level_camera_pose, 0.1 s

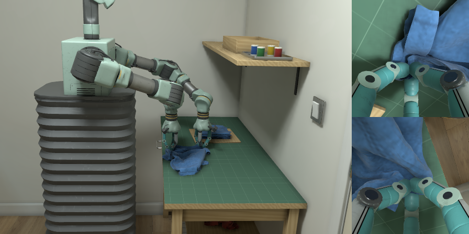R -6 645 1669, 1 100 -1, -62 1 79, 0, tips 0 -5 147, 6 2 148, -8 6 146. L 152 642 1704, 1 100 0, -36 1 -93, 2, tips 0 7 147, 5 -6 147, -11 -5 146. Base. Camera 672, 1 28 96, 100 -3 0
R498661667501600499438501579000t500500500i500500500m500500500 L538660676501600500464501407002t500500500i500500500m500500500 B500500500

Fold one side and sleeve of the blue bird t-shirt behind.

R499661667501600499438501579037t500527481i465481469m529481475 L538661676501600500464501407032t500473482i469521471m531516476
